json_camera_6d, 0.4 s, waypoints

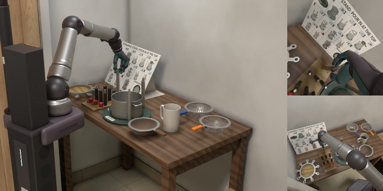R -151 -145 2434, -19 97 17, 64 -1 77, 24, tips 15 27 124, 24 66 125, 6 66 125, -10 40 66, -21 39 59. Base. Camera 937, 1 -93 -36
{"arm": {"position": [-0.151, -0.145, 2.434], "rotation": [-0.741, -0.257, 0.620, 0.643, -0.008, 0.766], "gripper": 0.024, "thumb": [0.015, 0.027, 0.124], "index": [0.024, 0.066, 0.125], "middle": [0.006, 0.066, 0.125], "ring": [-0.010, 0.040, 0.066], "little": [-0.021, 0.039, 0.059]}, "base": [0.000, 0.000, 0.000]}

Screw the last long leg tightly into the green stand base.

{"arm": {"position": [-0.151, -0.135, 2.438], "rotation": [-0.741, -0.252, 0.622, 0.646, -0.014, 0.763], "gripper": 0.025, "thumb": [0.015, 0.027, 0.124], "index": [0.024, 0.067, 0.125], "middle": [0.008, 0.066, 0.125], "ring": [-0.010, 0.040, 0.066], "little": [-0.021, 0.039, 0.059]}, "base": [0.000, 0.000, 0.000]}
